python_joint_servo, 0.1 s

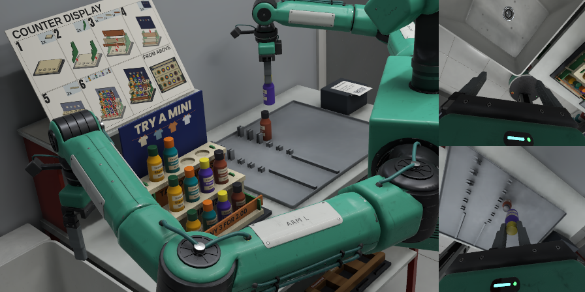R joints 98 78 -89 91 91 -98 -3, 535 -579 204, 0 -1 -100, 27 -96 1, 23. L joints 98 53 -83 92 -85 103 -140, 617 343 260, 0 0 -100, 0 -100 0, 110. Torso joints 636. Base. Camera 36 1181 939, 32 -83 -46, -94 -32 -8
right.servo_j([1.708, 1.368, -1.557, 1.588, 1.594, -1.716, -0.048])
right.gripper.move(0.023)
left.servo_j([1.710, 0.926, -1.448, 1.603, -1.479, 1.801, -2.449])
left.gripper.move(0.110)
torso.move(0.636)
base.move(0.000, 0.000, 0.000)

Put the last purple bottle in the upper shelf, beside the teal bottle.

right.servo_j([1.729, 1.313, -1.549, 1.685, 1.637, -1.738, -0.231])
right.gripper.move(0.001)
left.servo_j([1.707, 0.927, -1.449, 1.605, -1.481, 1.798, -2.449])
torso.move(0.637)
